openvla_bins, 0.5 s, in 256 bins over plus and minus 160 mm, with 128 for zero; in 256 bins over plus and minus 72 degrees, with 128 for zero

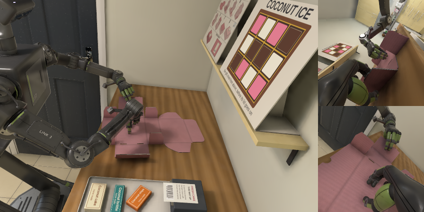R -153 118 1117, -10 85 52, -13 -53 84, 32, tips 15 23 124, 24 69 125, 6 70 125, -10 40 66, -21 39 59. L -178 -24 1303, 46 89 -1, -15 9 98, 31, tips 15 -24 124, 24 -70 125, 6 -70 125, -10 -40 66, -22 -39 60. Base. Camera 706, 10 -85 -51

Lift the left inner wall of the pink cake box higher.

128 129 128 128 128 128 40 129 135 127 127 124 128 128 124 127 128 128 126 128 128 125 128 129 128 128 128 128 62 128 125 128 128 132 128 128 132 128 128 128 128 128 128 128 128 128 128
